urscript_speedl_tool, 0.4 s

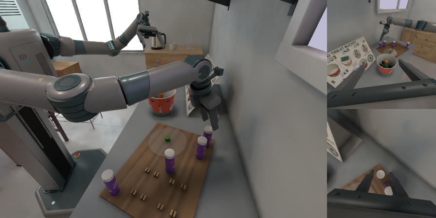R 180 393 466, 33 93 13, 37 0 -93, 55. L -65 192 995, 33 52 -79, -86 -18 -48, 128. Base. Camera 544, -2 57 82, 100 3 0

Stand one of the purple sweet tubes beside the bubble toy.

speedl(in_tool([-0.014, -0.005, 0.035, 0.00, 0.00, 0.00]), a=5) # right
rq_move(146) # right
speedl(in_tool([0.000, 0.000, 0.000, 0.00, 0.00, 0.00]), a=5) # left
rq_move(0) # left
set_base([0.000, 0.000, 0.000])
